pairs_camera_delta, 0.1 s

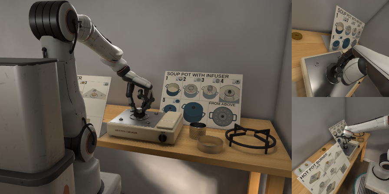R -32 52 1119, 0 97 25, 95 -8 32, 24, tips 21 41 177, 34 86 178, 9 87 178, -14 60 80, -31 59 72. Base. Camera 451, 0 -97 -25

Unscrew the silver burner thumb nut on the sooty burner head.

position x=+1 y=+1 z=+0 rotation rx=+0.0 ry=+19.6 rz=+5.1 grip=+6 thumb thumb_x=+0 thumb_y=-3 thumb_z=+0 index index_x=+0 index_y=+5 index_z=+0 middle middle_x=+0 middle_y=+5 middle_z=+0 ring ring_x=+0 ring_y=-1 ring_z=+1 little little_x=+1 little_y=-1 little_z=+2 | base forward=+0 left=+0 turn_left=+0.0
